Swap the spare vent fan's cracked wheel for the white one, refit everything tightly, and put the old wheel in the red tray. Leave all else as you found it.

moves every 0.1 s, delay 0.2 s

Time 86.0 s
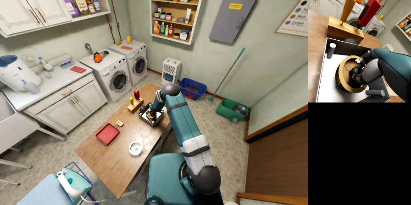C551 R495719395507600495460508592011t516528624i516565625m507544566e520586334

R497501494520459478500t501515496i502485496m500501498
R498502493525461479500t500513497i502487497
R499504492531465480500t500511497i502488497
R500503493527475485500t500509498i502491498m500500499
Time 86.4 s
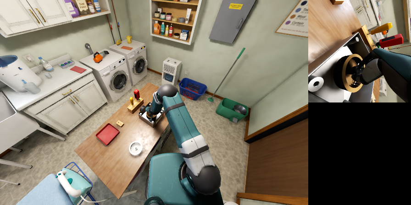C551 R494719394531588537416507554012t516528624i515566625m507545563e516587333

R501501496513489492500t500507498i501493498
Rt500505499i501495499
R501500499t500503499i501496499m500500502
R501500500500500500500
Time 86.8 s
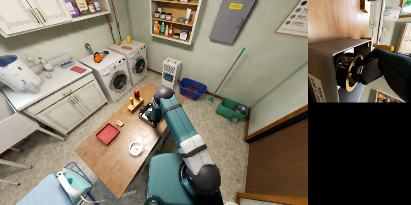C551 R494719394531571564407509535013t516528624i515567625m507545562e514591334

Rt500504499i501494499
Rt500507499i501491498
Rt500504499i501496499
R500500500498501501500t500499500i500501500
R500499502489509506500t500497500i500502500
R501497505476522513500t500495500i500504500
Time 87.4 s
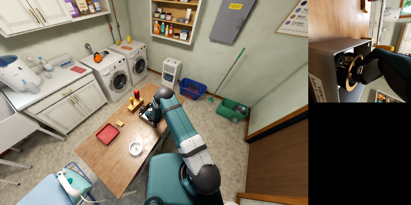C551 R494719394531571563407509535013t516528624i515567625m507545564e514591334

R501496507471532518500t500496500
R502496507473538521500
R502497506478542523500i500501500m500499503
R503498504483544524500i500501500m500499505
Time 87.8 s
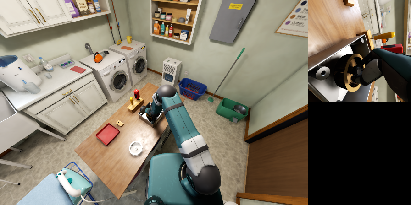C551 R494719395529593523424507564020t516523624i515571625m507545564e517586334

R505500503488544525500m499500506
R506500501492545526500t500499500m499500506
R506501499496544528500m500500505
R506502498501542531500
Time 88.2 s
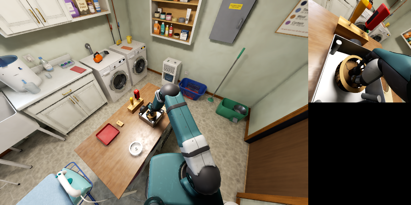C551 R495719395495599491477508597020t516523624i515572625m506544570e521586335

R506503496507539534500
R506504495512535537500
R505503496512525530500
R503502497506511515500
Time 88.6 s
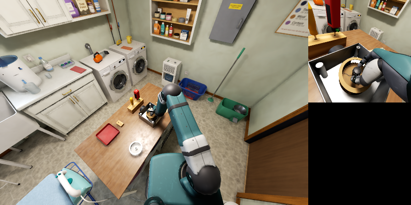C551 R495719395448585512534507594021t516522624i515572625m507544574e522591337

hold
hold
hold
R500500501500499499500t500504500i500495500
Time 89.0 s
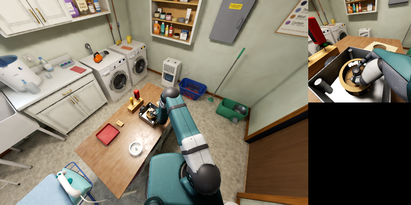C551 R496719394435571528547509588021t516522624i515572625m507544574e522595338

R500499501499498498500
R500499501499498497500i500495500
R500499500498498497500t500501500i500499500
R500500500498498497500t500505499i501494498
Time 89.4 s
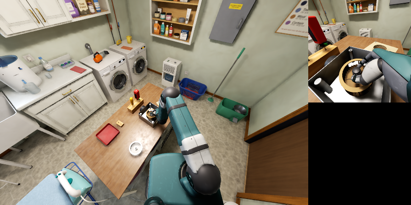C551 R496719394437573526546508588015t516525624i515568626m507544574e523594338

R499500501498496495500t501513497i502485496m500500497
R497498503494485483500t501521494i503478493
R496496505490473470500t501521494i503478493m500500497
R494496504491464466500t502522493m500500497
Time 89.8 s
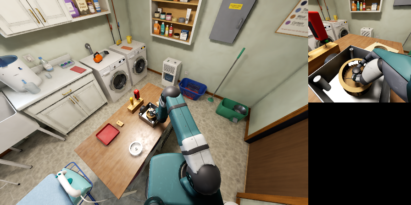C551 R495719394445582516537507592012t516528624i516565625m507544572e522591337

R494497503495460468500t502521493m500500497
R494498501501458471500t502518495i503481494m500500497
R494499499505456473500t501516496i502484495m500500497
R494499498509456475500t501513497i501486496m500500497
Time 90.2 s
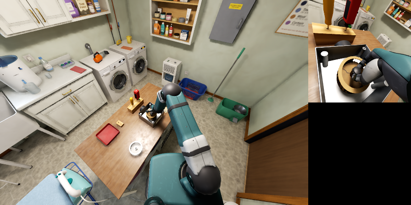C551 R495719395490599491483507598011t516528624i516565625m507544568e521586335

R495500496513456476500t501510498i500489497m500500497
R497501495517458477500t501507498i501492498m500500497
R498502494522460478500t500505499i501494499
R499503493528463480500t499503499i501495499m500501499
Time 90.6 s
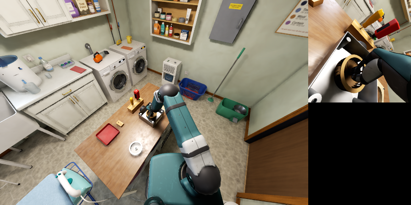C551 R494719395526595517429508570012t516528624i515566625m507544564e517586334

R500504492531469482500i500496499m500500501
R500502495521482489500t499503499m500500502
Rm500500503
R501500500501499499500t500506499i502492498m500500501
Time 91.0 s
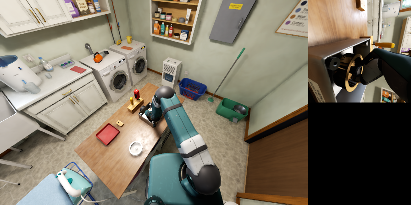C551 R494719394531572562407509536013t516527624i515566625m507544564e514591334

Rt500510498i502489497m500500499
Rt500511497i502487496
Rt500508498i501490498
R500499500499501501500t500503499i501497499m500500501
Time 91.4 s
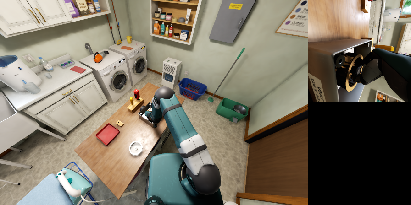C551 R494719394531571564407509535012t516528624i515566625m507544565e514591334

R500499500495504503500t500498500i500502500
R501498504483514509500t500496500i500504500
R501497506472527516500t500496500i500504500
R501496507471536520500
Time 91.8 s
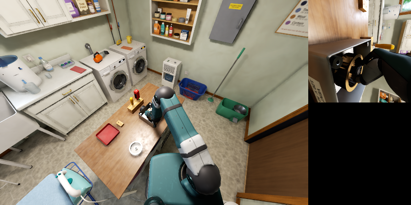C551 R494719394532580551410508543015t516526624i515568625m507544565e515589334

R502496506475540522500i500502500m500499504
R503498505480543523500t499499500m499500506
R504499504485545524500m499500506
R505500502490545525500m500500505
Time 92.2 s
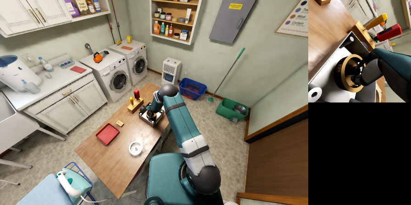C551 R494719395516599501447508584019t516523624i515571625m507543569e519586334

R506500500495544527500m500500502
R507501498500543529500t500499500m500500502
R506502497504541532500
R505504496509537535500
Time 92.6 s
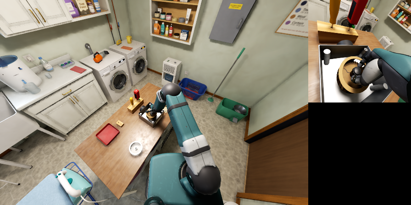C551 R495719395471596495508508599020t515522624i515572625m506544573e522586335

R506505495513531535500
R504503496509518523500
R502501498504506509500
hold
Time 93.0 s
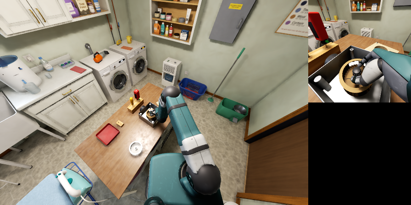C551 R496720394437574525546509589021t515522624i515572625m506543574e522593338

R500500500500500500500
hold
hold
R500500500499499499500t500504500i500495500
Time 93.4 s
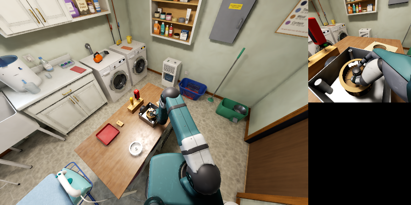C551 R495719394435571528547509588021t515522624i515572625m506543574e522595338

R500500501499498498500
R500499501499498497500i500495500
R500499500498498497500t500503500
R500500500498498497500t500505499i500494498
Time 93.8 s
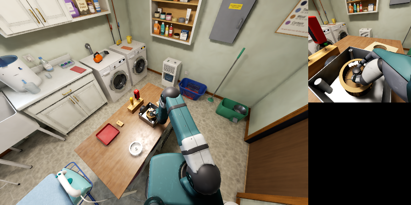C551 R495719394437573526546508588015t516525624i516567625m506543574e522594338

R500499501498496495500t501513497i502486496m500500497
R497498503494485482500t501521494i503478493
R496497505490473470500i503479493m500500497
R495496504491465467500t502522493i503479493m500500497
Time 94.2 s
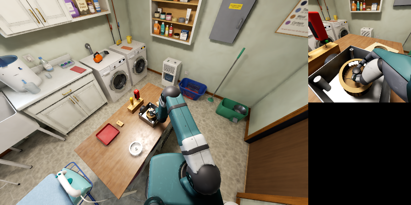C551 R495719395446583515537507593012t516527624i516565625m506544572e523591337

R494497503495460468500t502521493i503480493m500500497
R494498501501457471500t501519494i503482494m500500497
R494498499505456473500t501517495i502484495m500500497
R495499498509456475500t501514496i502485495m500500497
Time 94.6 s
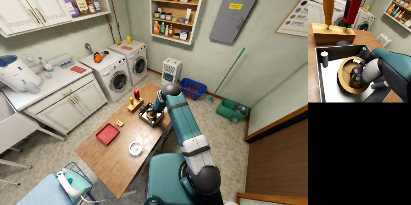C551 R495719395491599491483508598011t516528624i516565625m506544568e521586335

R496500496513457476500t500512497i501487496m500500497
R497501495518458477500t499511497i501489497m500500497
R498502494522460478500t499509497i501490497m500501498
R499503493528463479500t499509498m500501498
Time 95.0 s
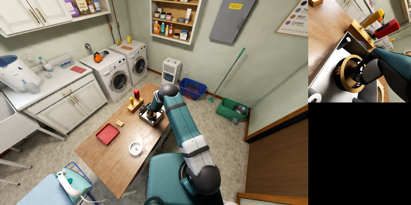C551 R494719395526595517429507570012t516528624i515565625m506544565e517586334

R500504493531469481500m500501499
R501502495521482489500t499514497i502486496
R501500498508494496500t500516496i503484495
R501500499i503483495
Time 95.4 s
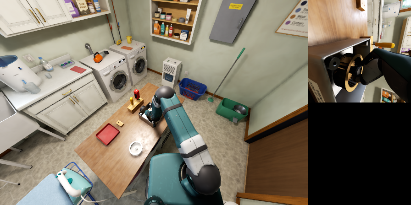C551 R494719394531572562407509536012t516527624i515565625m506545563e514590334

Rt500514496i503485496
Rt499510497i501489497
R500499500498501500500t500503499i500496499
R500499501495504502500t500499500i500501500
R501498504483515509500t500497500i500503500
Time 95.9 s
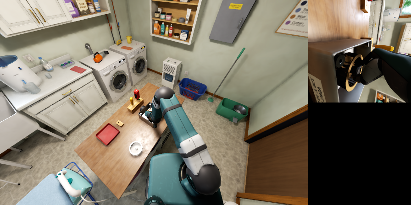C551 R494719394531571564407509535012t516528624i515566625m506545563e514591334

R501497506472528516500t500496500i500504500
R502496507471536520500i500503500
R502496507475540522500
R503498505480543523500m500499505
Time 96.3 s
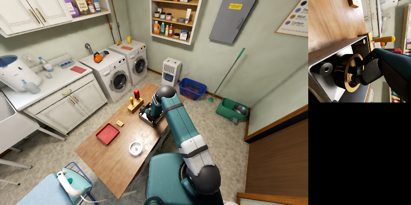C551 R494719395530590530419507559018t516524624i515569625m506545563e517586334

R504499503485544524500i500501500m500499506
R505500502491545525500t499499500m500500506
R506500500495544527500i500501500m500500506
R507501498499543529500m500500505
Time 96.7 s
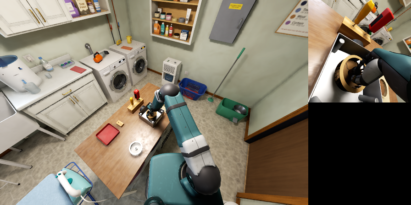C551 R494719395501600492469508595019t516523624i515571625m506544568e520586335

R506502497504542532500m500499504
R505504496509537536500m500500502
R506505495513531535500
R504503496509518523500
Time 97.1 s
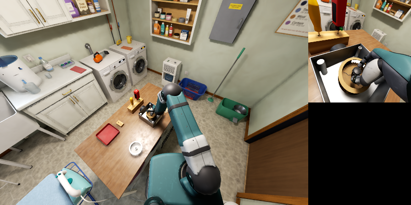C551 R495719395453588507529508595020t515522624i515572625m507543573e522590337

hold
hold
R501500500501500500500
hold
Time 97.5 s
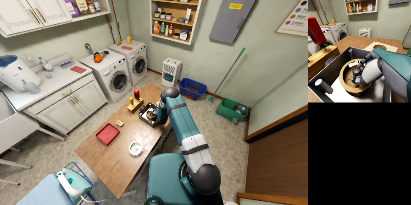C551 R495719394435571528547509588020t515522624i515572625m507544574e522595338

hold
R500500500499499499500t500504500i500495500
R500500500498499498500
R500499501498498497500t500504500i500495500
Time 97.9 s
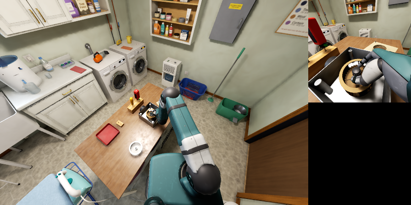C551 R496719394436571528547508588020t515522624i515572625m507544574e522595338

R500499501499498497500t500499500i500499500
R500499500499498497500t501506499i501493498m500500499
R499499501498496495500t501515496i502485495m500500497
R497498503494485482500t502523493i503477492
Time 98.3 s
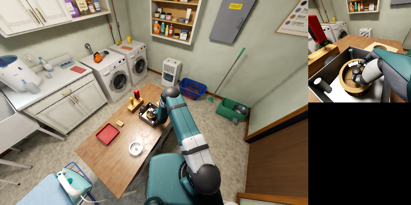C551 R496719394438574525545509589015t515525624i515567625m507544574e523593338

R495497504490473470500i503479493m500500497
R494497504491465467500m500500497
R494497503495460468500m500500497
R494498501500457470500m500500497
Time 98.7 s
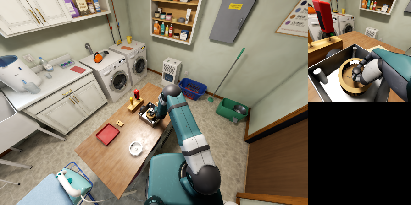C551 R495719395461592501521507598011t515528624i515565624m507544570e522587336

R494499499505456473500t502520494m500500497
R495499497509456475500t501519494i503482494m500500497
R495500496513457477500t501517495i503483495m500500497
R496501494518458478500t501515496i503484495m500500497
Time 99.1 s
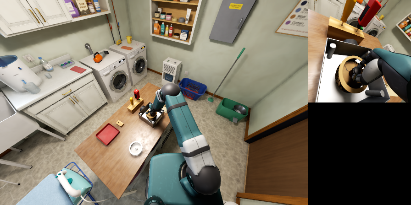C551 R494719395507600495460508591011t516528624i515565625m507544567e519586334

R498502493522460478500t501514496i503485496m500501498
R499503492528463479500t501513497i502486496
R500504492531469482500t501512497i502487496
R501503494521482489500
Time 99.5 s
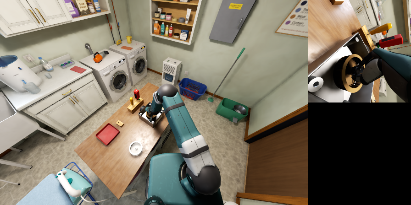C551 R494719394531588537416508554012t515528624i516565625m507544563e515587333

R501501497508494496500t500511497i501489497
R501500499501499499500t500510497
Ri501490497
hold
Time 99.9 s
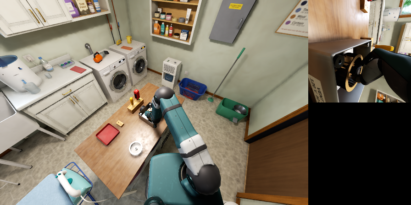C551 R494719394531571564407509535012t515527624i515565625m507545563e514591334

Rt500508498i501492498
R501499499499501501500t500503500i500497500
R501499500495504502500t500499500i500501500
R501498503483515509500t500497500i500503500
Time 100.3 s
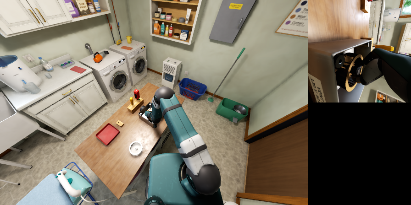C551 R494719394531571563407509536013t515527624i515566625m507545563e514591334

R501497506472528516500t500496500i500503500
R501497508471536520500i500502500
R502496507475540522500
R503497505480543523500
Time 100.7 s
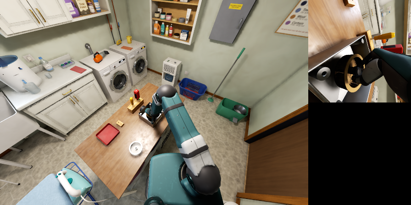C551 R494719394529593524424507564018t515524624i515569625m507545563e517586333

R504499503485544524500i500501500m500499503
R506500502490545526500t500499500m500499506
R506500501495545527500i500502500m500498507
R506501498499543529500m499500506
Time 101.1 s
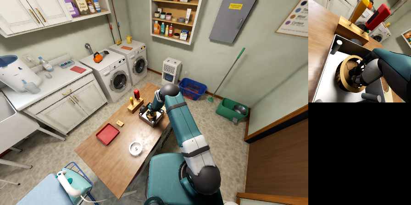C551 R494719395495599490477508597019t515523624i515570625m507544566e520586335

R506503497504541532500m499500505
R506504496509537535500m500500502
R506504495513531535500m500500502
R504503496509518523500m500501502
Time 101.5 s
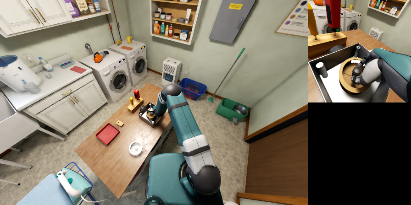C551 R495719394448585512534508594020t515522624i515572625m506543572e522589337

R502501498504506509500
hold
hold
R500500500499499499500t500504500i500495500
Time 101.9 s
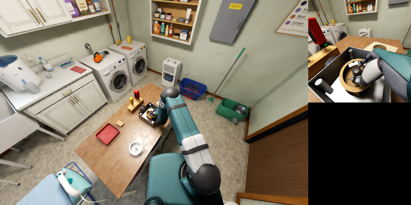C551 R495719394435571528547509588021t515522624i515572625m506544574e522595338

R500500501499499498500
R500500501499498497500i500495500
R500499500498498497500t500499500i500498500
R499499500498498497500t501505499i501493498m500500499
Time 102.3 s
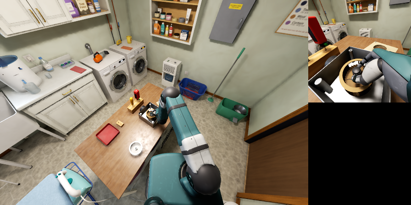C551 R495719394437573526546508588015t515526624i515568625m506544574e522594338

R499499501498496495500t501514497i502485496m500500497
R497498503494485482500t502522493i503477492
R495496505490473470500m500500497
R495496504492465467500t502521493m500500497
